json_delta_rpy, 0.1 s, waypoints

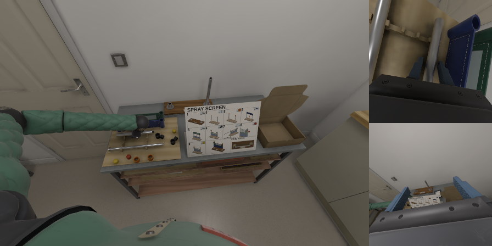R 537 -536 1616, 86 41 -31, 39 -91 -12, 110. L 661 450 836, 16 56 -81, 91 24 34, 37. Base. Head 8 48. Camera 139 9 1599, 66 10 -75, 14 -99 0

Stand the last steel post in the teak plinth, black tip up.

{"right": {"position": {"x": 0.5, "y": -0.1, "z": -0.3}, "rotation": {"roll": -0.1, "pitch": 0.0, "yaw": 0.0}}, "left": {"position": {"x": 0.2, "y": 0.4, "z": 0.7}, "rotation": {"roll": 0.1, "pitch": 0.1, "yaw": 0.0}, "grip": 0.00}, "base": {"forward": 0.0, "left": -0.1, "turn_left": 0.0}, "head": {"pan": -0.2, "tilt": 0.0}}
